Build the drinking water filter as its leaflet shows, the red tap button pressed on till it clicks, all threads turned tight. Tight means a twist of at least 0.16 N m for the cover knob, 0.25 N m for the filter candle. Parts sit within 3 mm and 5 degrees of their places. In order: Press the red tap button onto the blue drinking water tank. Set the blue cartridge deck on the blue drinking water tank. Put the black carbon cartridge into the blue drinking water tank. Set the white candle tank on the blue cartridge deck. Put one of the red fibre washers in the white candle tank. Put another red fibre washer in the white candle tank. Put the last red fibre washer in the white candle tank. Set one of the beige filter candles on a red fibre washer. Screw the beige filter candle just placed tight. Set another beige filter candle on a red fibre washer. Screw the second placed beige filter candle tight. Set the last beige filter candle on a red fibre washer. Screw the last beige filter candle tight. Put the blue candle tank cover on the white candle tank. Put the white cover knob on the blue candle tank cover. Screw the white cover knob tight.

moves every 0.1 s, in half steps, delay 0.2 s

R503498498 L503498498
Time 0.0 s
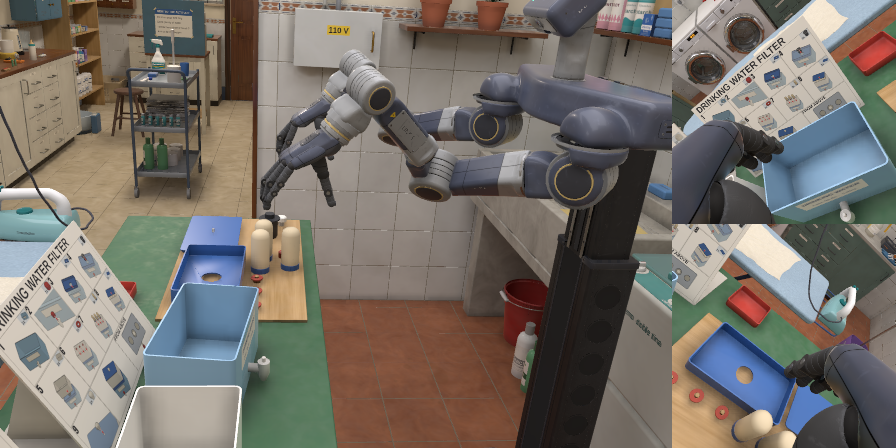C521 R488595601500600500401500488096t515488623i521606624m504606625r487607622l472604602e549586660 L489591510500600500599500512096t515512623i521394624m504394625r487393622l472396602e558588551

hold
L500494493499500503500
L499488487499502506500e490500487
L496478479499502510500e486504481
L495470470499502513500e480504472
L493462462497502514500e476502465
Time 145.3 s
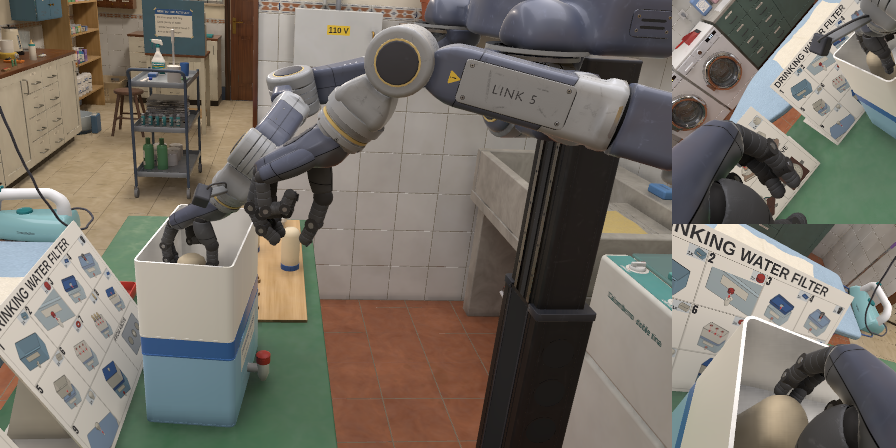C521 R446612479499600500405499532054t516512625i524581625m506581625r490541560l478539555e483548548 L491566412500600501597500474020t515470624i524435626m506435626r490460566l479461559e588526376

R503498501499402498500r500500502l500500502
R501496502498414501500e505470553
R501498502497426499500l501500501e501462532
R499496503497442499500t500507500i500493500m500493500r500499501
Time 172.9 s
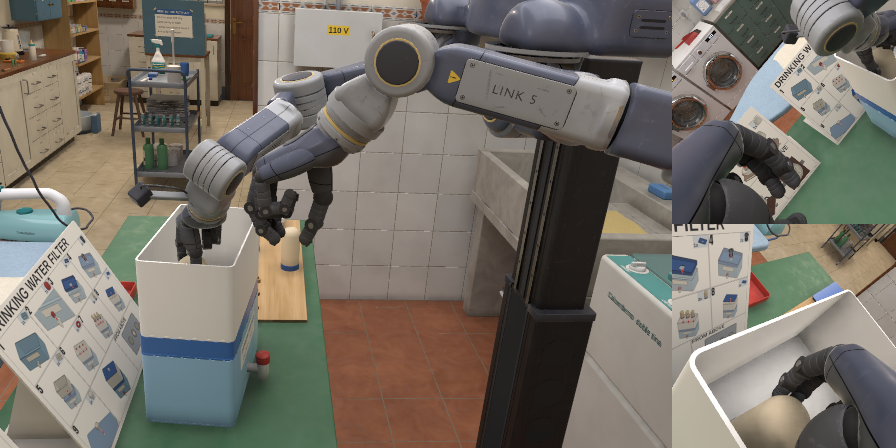C521 R446613479499600500460500592044t515517625i524575626m506576626r490542556l478542551e488548524 L491566412500600501597500474020t515470624i524435626m506435626r490460566l479461559e588526376

R501498502500456500500t499497500i500504500m500504500
R501498502500422500500t499497500i500504500r499500503l500500501e476490574
R503498505500402500500t500498500r499499504l501498505
R503498505500396500500r500498507l501499503e479482598
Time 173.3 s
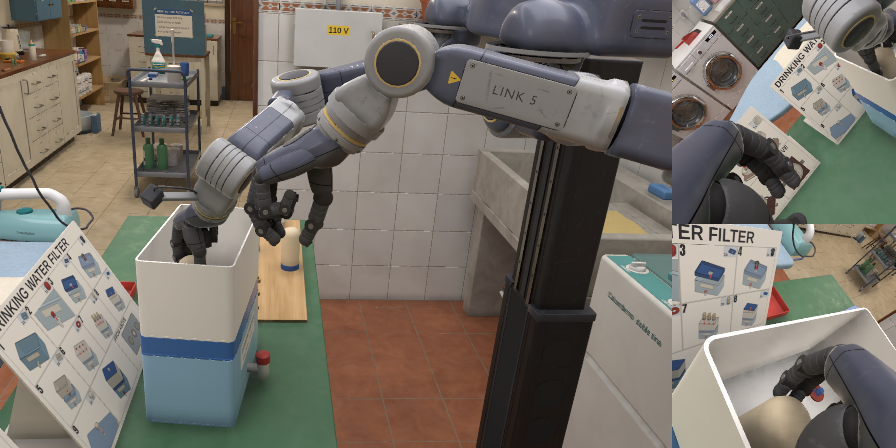C521 R446613479500600500439500579051t515514625i524579626m506580626r491542556l478542552e487548528 L491566412500600501597500474020t515470624i524435626m506435626r490460566l479461559e588526376

R502498503500396500500r500499505l501498504
R504498502500396500500r500499505l501498503e493476594
R503500501500396500500r500500502
R501498502499398498500r500500502l500500502e505476584
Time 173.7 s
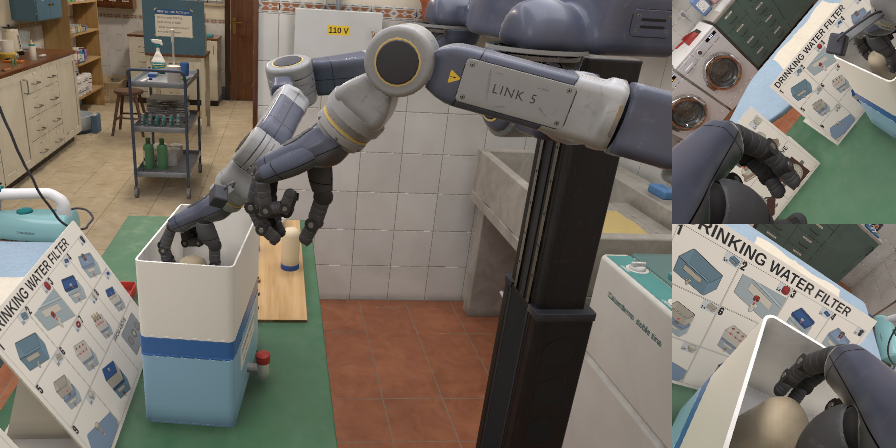C521 R446613479500600501401500512054t515512625i524581626m506581626r490540563l479539556e482544550 L491566412500600501597500474020t515470624i524435626m506435626r490460566l479461559e588526376

R501498502497410499500
R501496502497424499500e504466540
R501498502499432498500t500501500i500499500m500499500
R498496501498452501500t500509500i500491500m500490500e501478513
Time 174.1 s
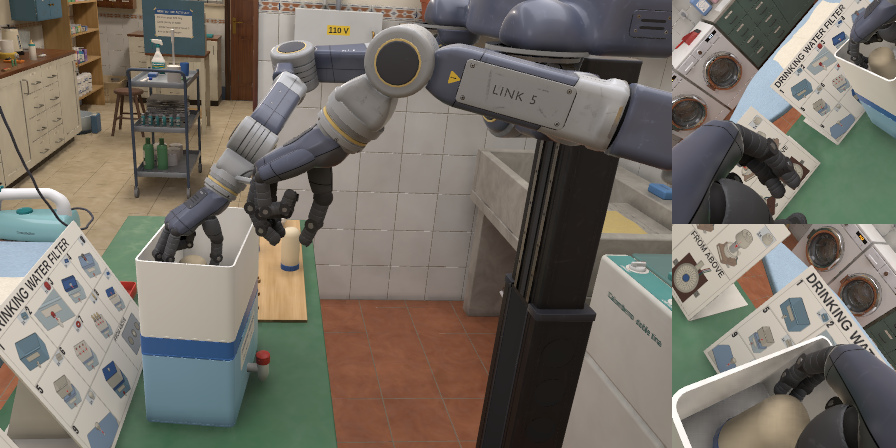C521 R446614479500600501414500449054t515512625i524581626m506581626r490540566l479539559e482539567 L491566412500600501597500474020t515470624i524435626m506435626r490460566l479461559e588527376

R498496501498478501500t500512500i500488500m500488500
Rt500507500i500496500m500496500
R501498502497502499500t500504499m500499498r500500499
R502500503500522500500t500511498i499497499m500496498r500500497l500501498e502518499
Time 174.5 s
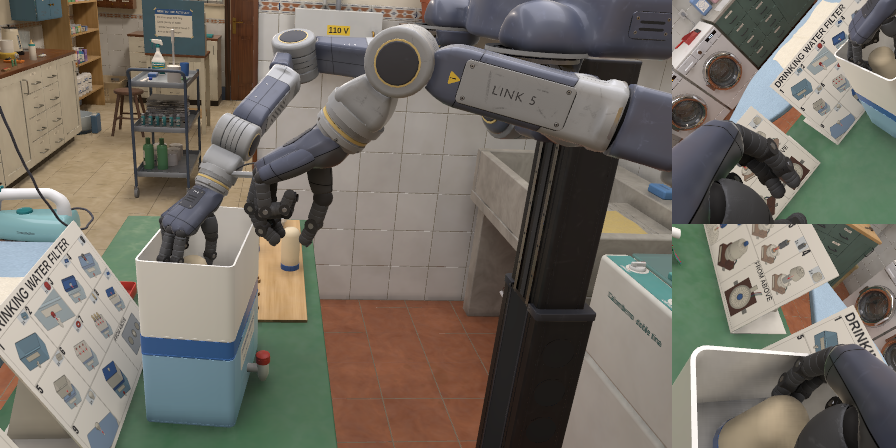C521 R446613479499600501438500422044t515517625i524576626m507576626r490540566l479539559e482534571 L491566412500600501597500474020t515470624i524435626m506435626r490460566l479461559e588527376

R502500503500552500500t501517496i499493498m499493497l501500497
R501498502500570500500r500500497l501501497
R501498502500584500500t501517496i498490498m500489497r500500497l501501498e493520450
R501498502498598501500t501517497m500489498r500500497l500500498
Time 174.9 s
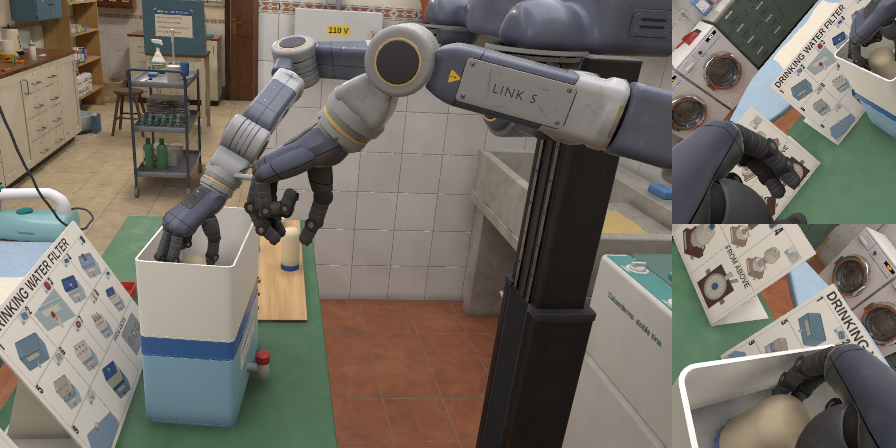C521 R446614479500600500420500440043t515518624i524576625m506577625r490540563l479539557e483537570 L491566412500600501597500474020t515470624i524435626m506435626r490460566l479461559e588526376

R501496502499606503500r500500497l500500498e494522407
R501496502500610500500i499491499m500490498r500500497l500500498
R501498502500610500500e509520393
R504498502500608500500t502519497r500501498l500501498
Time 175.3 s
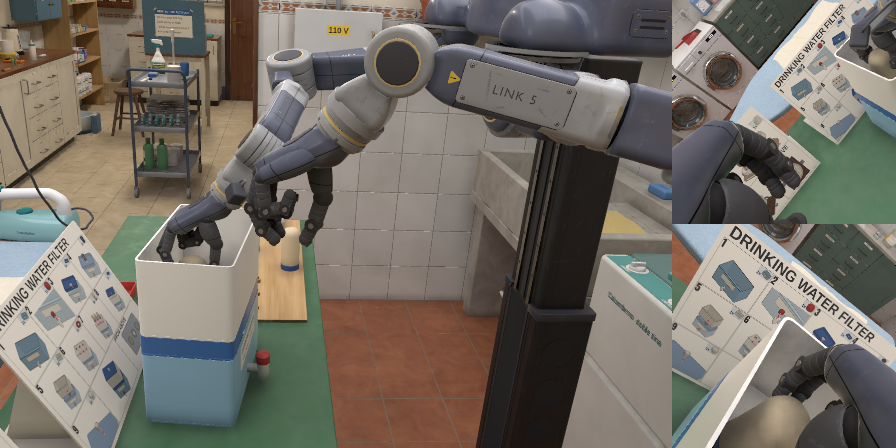C521 R446614479499600500401500510043t515517624i524575625m506575625r490540560l479540554e481542556 L491566412500600501597500474020t515470624i524435626m506435626r490460566l479461559e588526376

R504498502500604500500
R504498502500600500500e529508399
R507498503500576500500r499501499l500501499
R507498503500536500500
